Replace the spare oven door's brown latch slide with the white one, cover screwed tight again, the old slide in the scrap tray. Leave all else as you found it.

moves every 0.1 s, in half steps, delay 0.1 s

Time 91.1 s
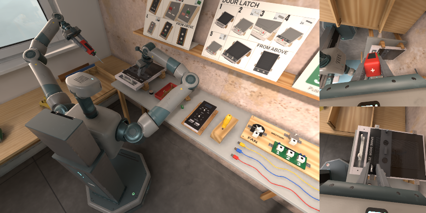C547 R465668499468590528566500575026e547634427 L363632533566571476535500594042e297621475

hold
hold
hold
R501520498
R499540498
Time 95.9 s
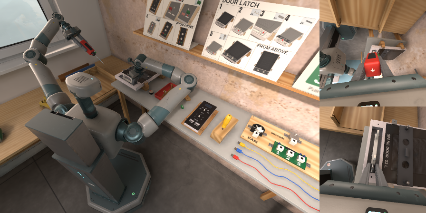C547 R451683490468591528565499576019e546637431 L363632533566571476535500594042e297621475

hold
R501472498
R501446498
R502422499
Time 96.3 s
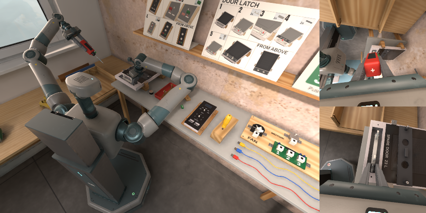C547 R451681490468591528565499576019e546636431 L363632533566571476535500594042e297621475

R503416503498500499516e478456498
R507418525493500494500
R513426551487500486500
R516452577481500478500
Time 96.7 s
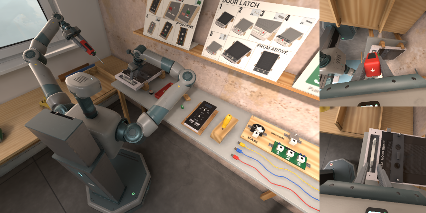C547 R452668492470592526565500576035e543630430 L363632533566571476534500594042e297621475

R519482595477500473500
R523508604475500470500
R525522609476500468500
R527530610476500468500
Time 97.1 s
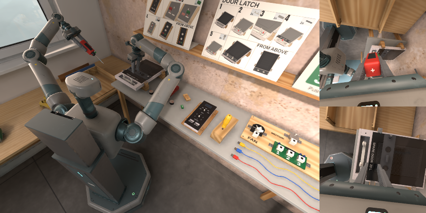C547 R454665508483598513564501577035e527624441 L363632533566571476534500594042e297621475

R526530605478500469500
R520524576484500477500
R511512541492500485500
R506504514
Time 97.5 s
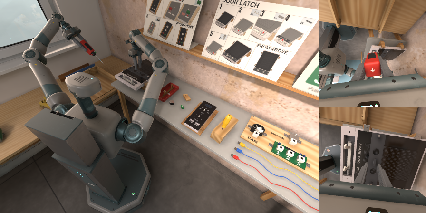C547 R458669524498600500564502577035e505625453 L363632533566571476534500594042e297621475

hold
hold
hold
R496494472510500509496
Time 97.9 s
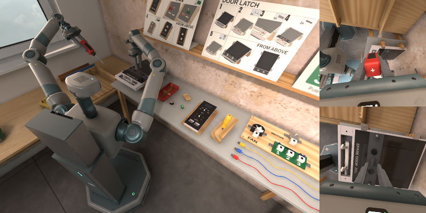C547 R458669525500600500564500577035e501626455 L363632533566571476535500594042e297621475

R491486443519500520492
R490478418525500530500
R486474409528500535496 L504494493500500500500
R483472406527500537500e630512422
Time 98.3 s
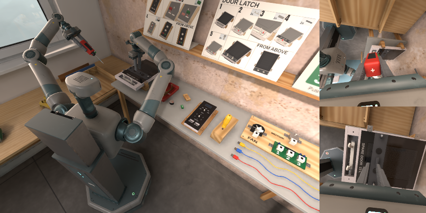C547 R457668517490599510564499577022e514625449 L363632533566571476535500594042e297621475

R480474407527500537496
R482478408528500535500
R483486406528500535500 L501496498
R485512406528500535500
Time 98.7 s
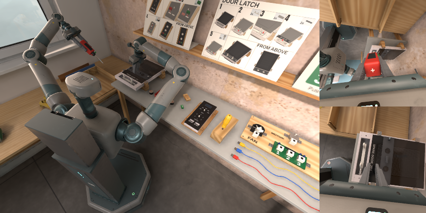C547 R454664503472592526565499576019e534627436 L363632533566571476535500594042e297621475

R485536413526500534500
R489536435518498526500
R494522463
hold
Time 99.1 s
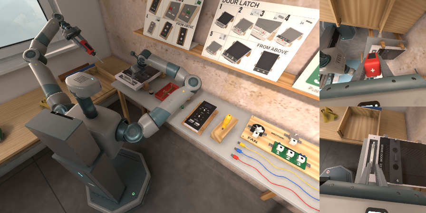C547 R452669490457582538565499576019e550635424 L363632533566571476535500594042e297621475

R498502493
hold
hold
R501524496
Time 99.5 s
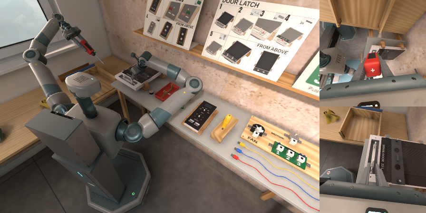C547 R451669489456581538564500576019e552637423 L363632533566571476535500594042e297621475

R501548498
R501560498e507528504
R501554498500502500500
R501542496
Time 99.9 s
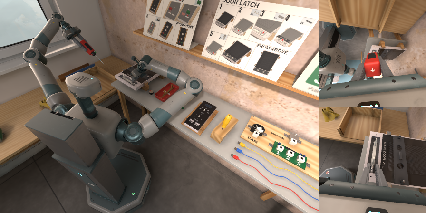C547 R451676490456582537564500576019e553640424 L363632533566571476535500594042e297621475

R499532496
R501520496
hold
hold
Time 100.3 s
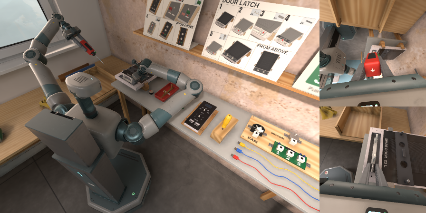C547 R451682489456582538565500576019e554643424 L363632533566571476535500594042e297621475

hold
R501498498500500500482
hold
hold
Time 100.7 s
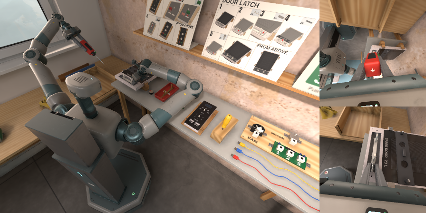C547 R451682489456582538565500576010e554643424 L363632533566571476535500594042e297621475

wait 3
R501498496497500497500
R501496496494500492500
R501496498491500489500
R501496498489500487500
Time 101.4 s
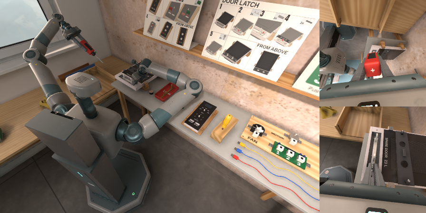C547 R451682489457583536565500576010e553642424 L363632533566571476535500594042e297621475

R501496498489500488500
R501494496489500488500
R503494497491500489500
R501494496491500489500
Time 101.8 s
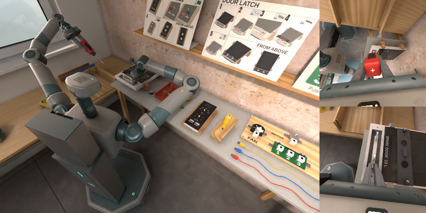C547 R451682490463588531565501576010e549638428 L363632533566571476534500594042e297621475

hold
R503498497497500495500
R503502497
R503504497
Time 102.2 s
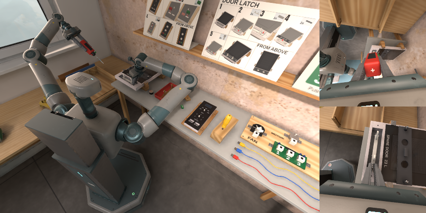C547 R451681489468591527565500576010e546636430 L363632533566571476535500594042e297621475

R501506498
R501506498
R501506498
hold
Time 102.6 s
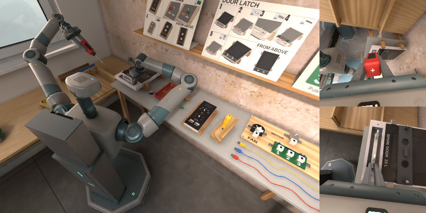C547 R451682489468591527565500576010e546636430 L363632533566571476535500594042e297621475

R501502498
hold
hold
hold
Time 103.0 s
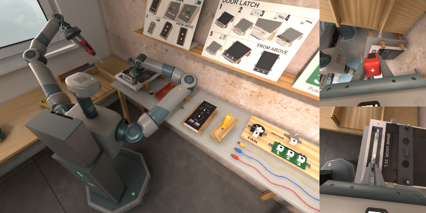C547 R451683490468591527565500576010e546637430 L363632533566571476535500594042e297621475

hold
R501498498500500500510
R501498498500500500509
hold
hold
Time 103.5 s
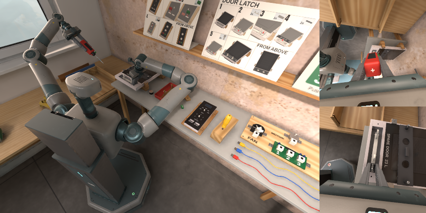C547 R451683490468591527565500576019e546637430 L363632533566571476535500594042e297621475

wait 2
R501472496
R501446496
R502422499
R503416505499500498516e478456498
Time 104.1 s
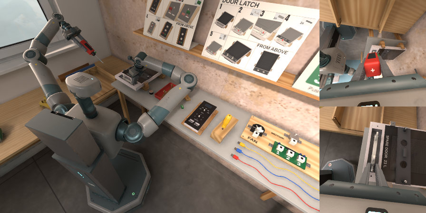C547 R451678490468591527565500576019e545635430 L363632533566571476535500594042e297621475

R507418527494500492500
R511426551487500486500
R516452577481498478500
R519482595478498473500
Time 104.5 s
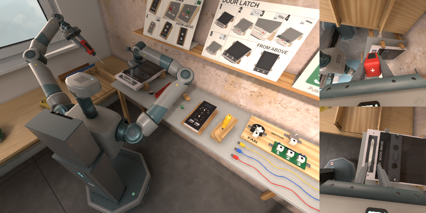C547 R452665495472593523565500576035e540628432 L363632533566571476534500594042e297621475

R523508604475500470500
R525522609476500468500
R525528609476500468500
R524530605478500469500
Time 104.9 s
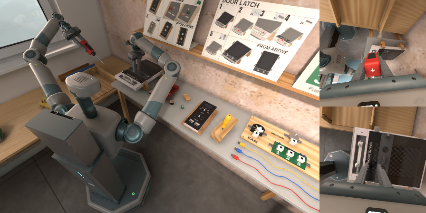C547 R456666512487599509564501577035e522624444 L363632533566571476534500594042e297621475

R518522578484500477500
hold
R506504514
hold
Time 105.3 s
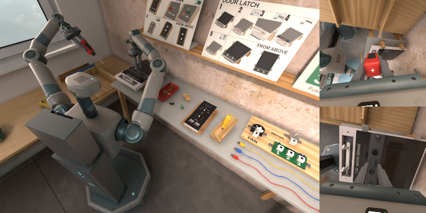C547 R458669525499600499564501577035e502626455 L363632533566571476534500594042e297621475

L504494495
hold
hold
hold
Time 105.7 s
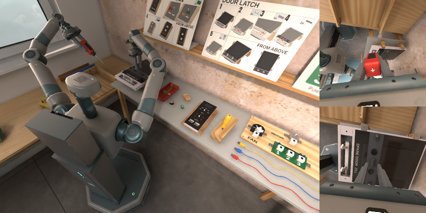C547 R458670525500600500564500577035e501626455 L363632533566571476535500594042e297621475

hold
R501498496
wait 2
R499526498
R499552498500502500500
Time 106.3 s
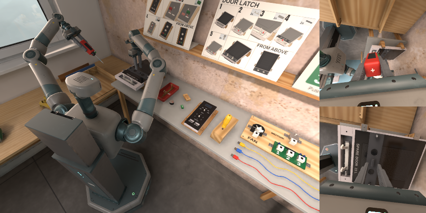C547 R458670525500600500564500577035e501626455 L363632533566571476535500594042e297621475

R501560496
R501550496
R501528496
hold
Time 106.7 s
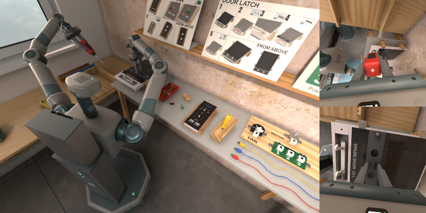C547 R458679525500600500565500576035e504630456 L363632533566571476535500594042e297621475

hold
hold
R501498496500500500466
R501498496
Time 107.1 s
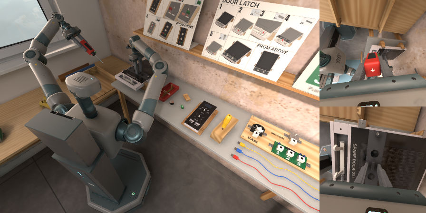C547 R458680525500600500565500576034e505631456 L363632533566571476535500594042e297621475

hold
hold
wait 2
R501462496
R496432491
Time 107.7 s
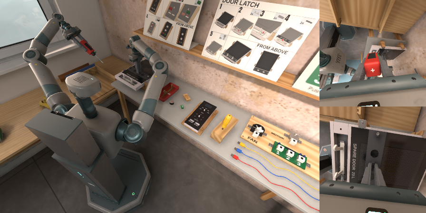C547 R458680525500600500565500576011e505631456 L363632533566571476535500594042e297621475

R478420473
R460434449
R438460424e497462481
R424480408
